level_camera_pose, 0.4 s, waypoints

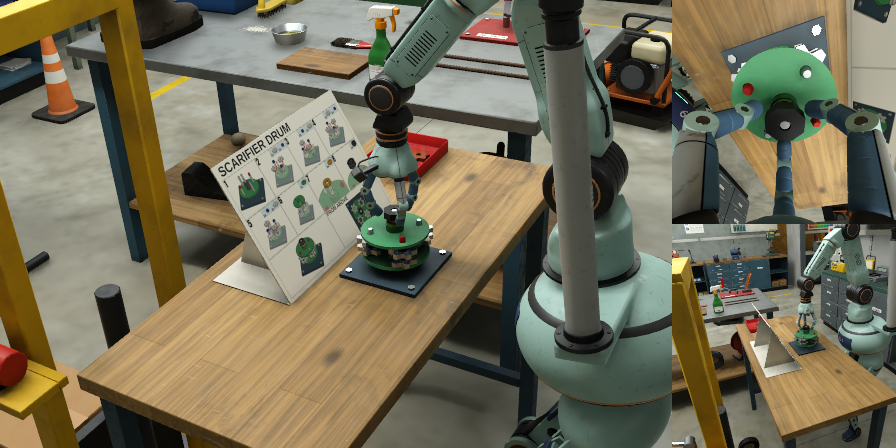R 59 844 1482, 1 100 0, -21 0 98, 51, tips 0 -34 147, 29 17 147, -29 17 146. Base. Camera 975, -3 50 86, 100 7 0
R515711620501600500479500598051t500500500i500500500m500500500 B500500500

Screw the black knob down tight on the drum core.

R514711620500600500409500542050t500501500
